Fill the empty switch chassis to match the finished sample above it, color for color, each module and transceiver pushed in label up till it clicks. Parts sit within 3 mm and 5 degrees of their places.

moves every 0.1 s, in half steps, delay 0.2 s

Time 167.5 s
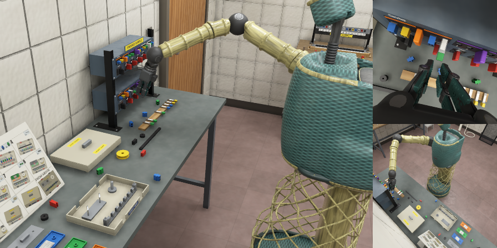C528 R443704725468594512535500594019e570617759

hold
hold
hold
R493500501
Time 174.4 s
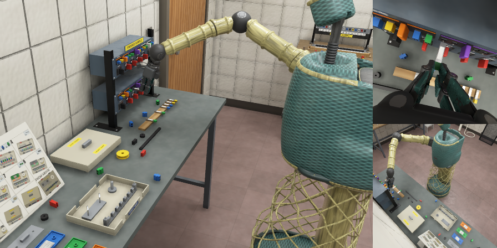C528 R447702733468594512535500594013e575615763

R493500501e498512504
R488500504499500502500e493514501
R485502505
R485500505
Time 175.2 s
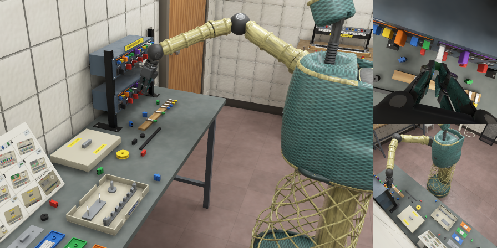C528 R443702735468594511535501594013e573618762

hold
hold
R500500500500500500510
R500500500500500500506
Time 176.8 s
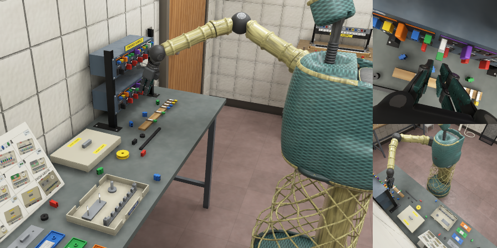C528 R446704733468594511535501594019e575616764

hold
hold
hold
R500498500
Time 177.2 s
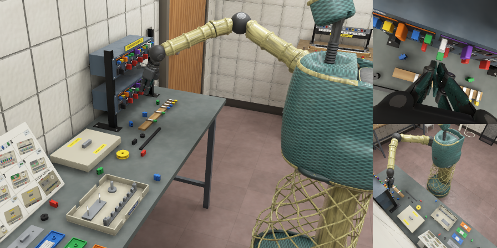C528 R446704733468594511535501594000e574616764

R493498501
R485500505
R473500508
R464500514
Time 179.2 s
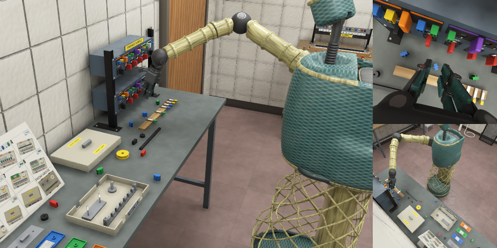C528 R450709729467594512535500594025e575616764

R544548455e497500497
R542548454e494500493
R539544457e492500493
R533536466500502500500e494502493
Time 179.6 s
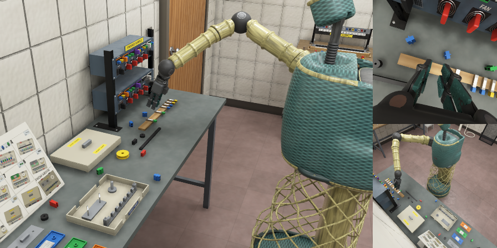C528 R460720719468594512536500593025e575616763

R526526474e493504495
R516516483
R508510490
hold
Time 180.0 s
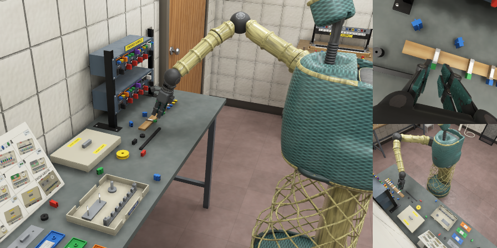C528 R467728711468594513537500593025e574616762

R501500498
hold
hold
R495520502
R490540504
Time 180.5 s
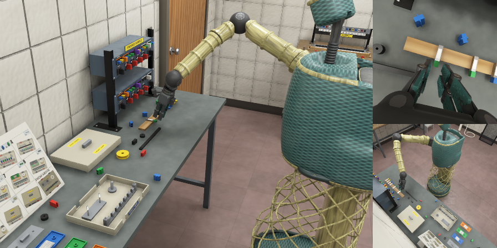C528 R468729710468594512537500593025e573616762

R492542503
R497530501
R500516500
R501508498e498510504
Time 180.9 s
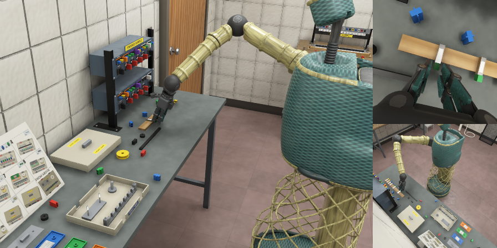C528 R466737711468594512537500593025e571619760

R500506500
hold
hold
R501500498
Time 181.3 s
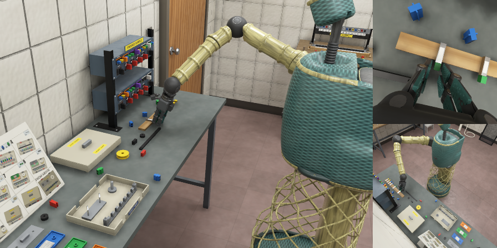C528 R466739711468594512537500593025e570621761

hold
hold
R500500500500500500475
hold
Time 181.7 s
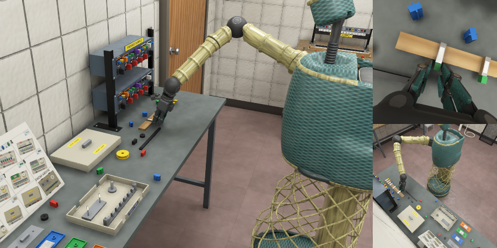C528 R466739711468594512537500593025e570621761

hold
hold
R501494498
R502466501
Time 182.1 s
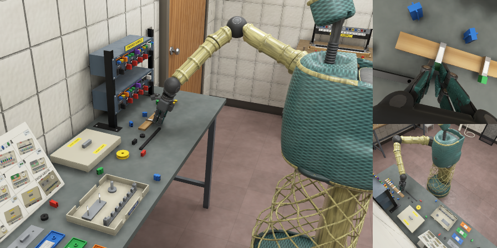C528 R466739711468594512537500593013e570621761

R505438504e522468509
R518424520e539462522
R534430538e552464536
R547444556e565468548
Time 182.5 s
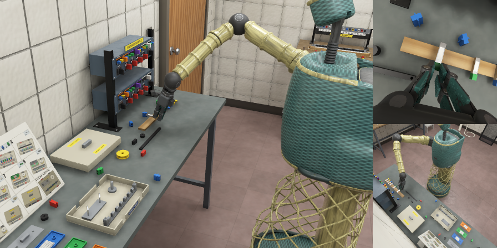C528 R467730712467594512536500593013e572617762

R555462567e571476555
R556470575501498498500e573484555
R550470579e573488553
R538472582e569498549
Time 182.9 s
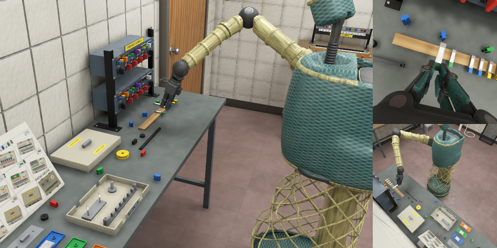C528 R476720722467594512536501593013e586610771

R526472586
R509474590
R493472592e540510529
R481474596e528520526
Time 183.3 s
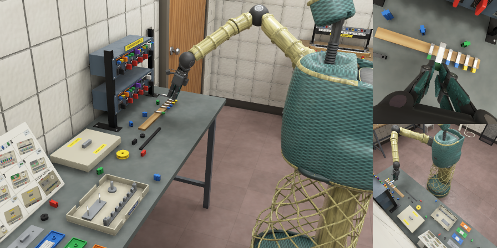C528 R485713743468594512536500593013e601609782

R473474599500500500500e518520520
R466474601e509518515
R459474596e499518508
R455478583e487518501
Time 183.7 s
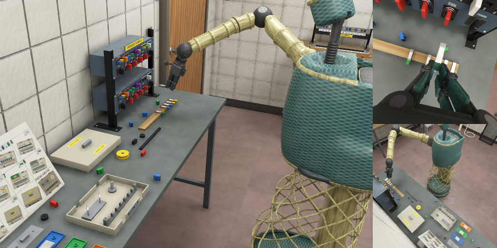C528 R481707765468594511536501593013e608612788

R453484567e476518495
R459490548502500501500e473516491
R466494530
R476494516
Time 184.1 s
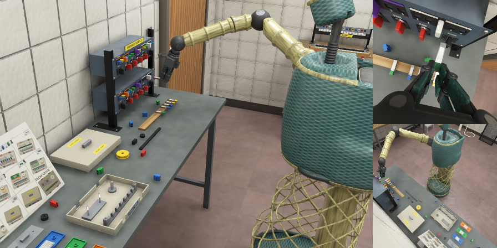C528 R471703782469594511536501593013e606617789

R484496507
hold
hold
hold
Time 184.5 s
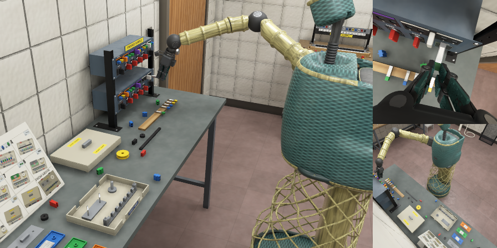C528 R467702785468594512535500594013e602618787

hold
R499498497
hold
R499498497
R499498497
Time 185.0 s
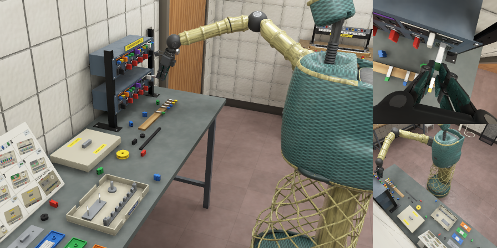C528 R467702785468594512535500594013e601618787

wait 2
R493500501500498500500
R488502504
R485502505500498500500
R483500504
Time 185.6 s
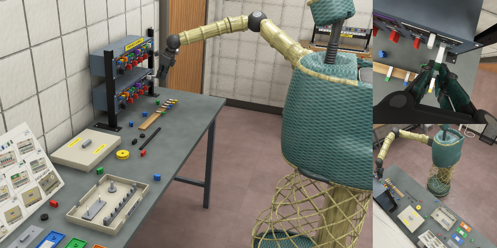C528 R466702785468594512535500594013e601619787

R480496507
R472498510
R470500510
hold
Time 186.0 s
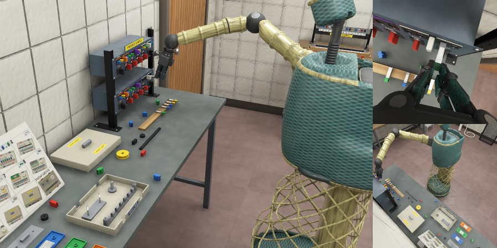C528 R464703786469595511534500594013e598620785

R481504505
R484500502
R488500502
R501500498e515500510
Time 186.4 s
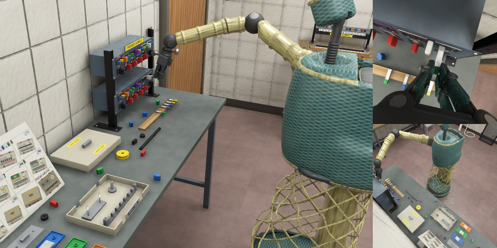C528 R463702787470595511534500594013e596620784

R516500492e526496515
R523498490
R520496493
R509496495
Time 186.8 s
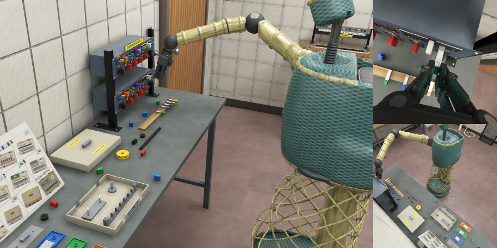C528 R463703786468594511534500594013e599620786

R503502499
R500500500
R501498498
hold
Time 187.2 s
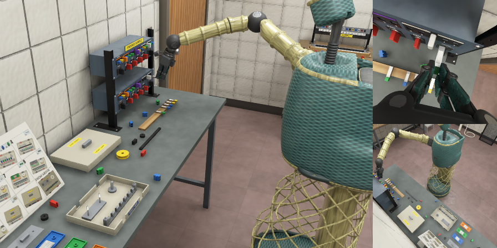C528 R466702785468594511534500594013e601619787

hold
R527500487
R555500475e547484521
R571496458e556480523
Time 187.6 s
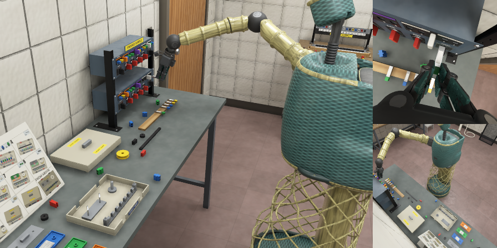C528 R466702785468594511534500594013e601619787

R566496443e544476514
R545500426e522476500
R522500414499502497500e494476487
R503502408500502496500e471478475
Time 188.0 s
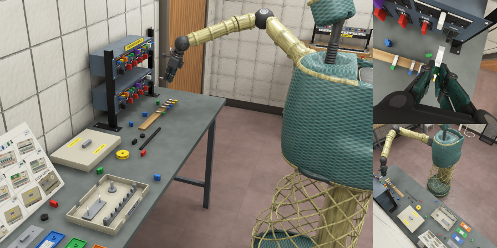C528 R479702777467594512534500594013e611614791

R489506409e458484470
R485524420499502497500e456494471
R485544436e454506475
R487566452e456518482
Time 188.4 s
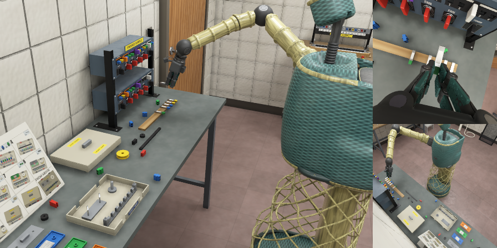C528 R481703758469594512535499594013e607610786

R491580464e458526485
R496586477e464534492
R499584491e473536498
R501568498e479528498
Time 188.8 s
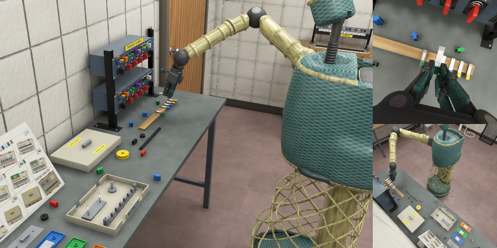C528 R478717747470595512536500593013e597613781

R501552498e484522498
R501530498e491516501
R501516498
hold
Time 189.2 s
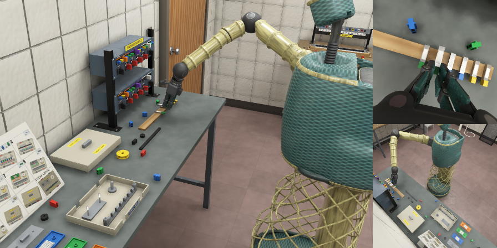C528 R478732746470595512536500593013e592619781

hold
hold
R500500500
hold
R502502501
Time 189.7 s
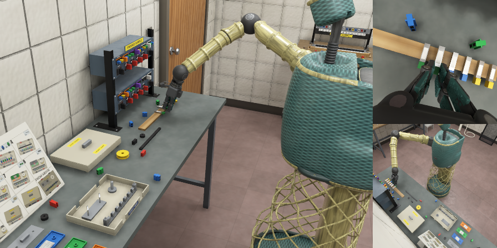C528 R478734746470595512536500593013e591620781

R502500501
hold
R500498500
hold
R500502500
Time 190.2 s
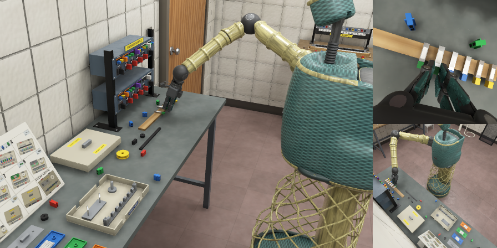C528 R478735746470595512536500593013e591621781

R500510500
R501518498
R501518498
R501514498
hold
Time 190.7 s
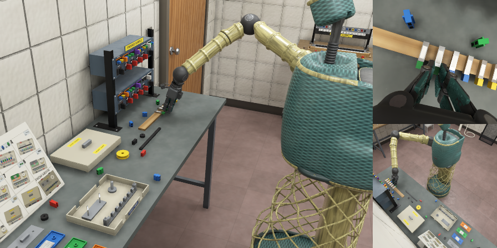C528 R478737746470595512536500593013e591621781

hold
R500500500500502500500
hold
hold
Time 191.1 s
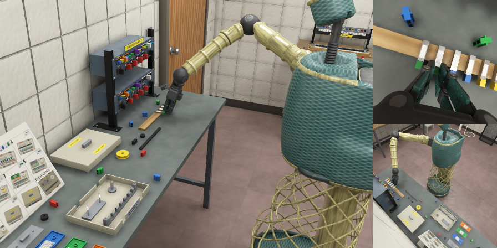C528 R478738746469594512536500593013e590622781

R501502498
R499504497
hold
hold
R500502500
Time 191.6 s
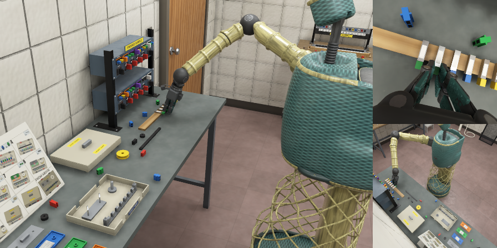C528 R478739746469594513537500593013e590622780

R500502500499498497512
hold
R500502500500500500500
hold
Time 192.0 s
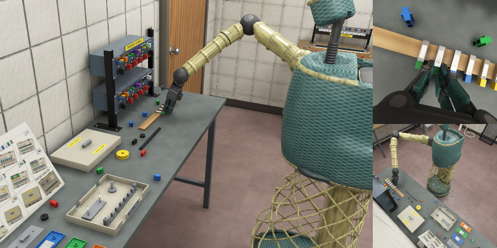C528 R478739746469594512536500593022e590622781

hold
hold
R508498497501500503500
R513498494e512496507
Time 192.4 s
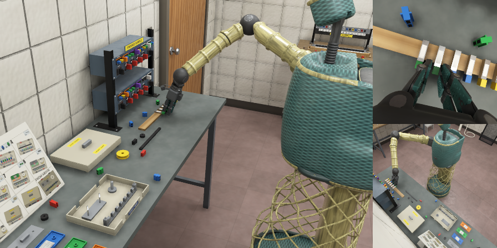C528 R478739746469594512536500593025e590622781

R513498494501500503500e509500506
hold
hold
hold
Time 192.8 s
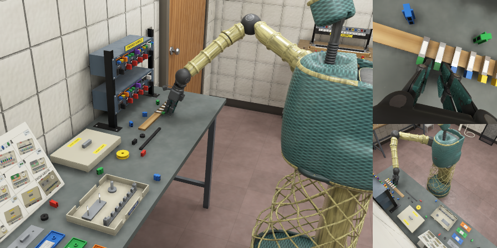C528 R480739746467594513537500593025e592622781

hold
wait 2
R500498500500500500475
hold
hold
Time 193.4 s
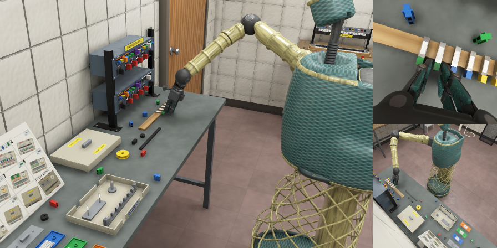C528 R480739746468594513537500593025e592621781

hold
hold
hold
R500482500
R500452500
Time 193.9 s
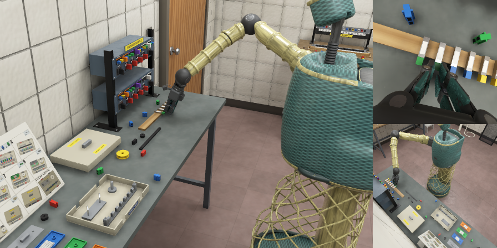C528 R480739746468594513537500593013e592621782

R501428509e527470507
R505420526e539474516
R505426545e544478520
R507438563e547486523
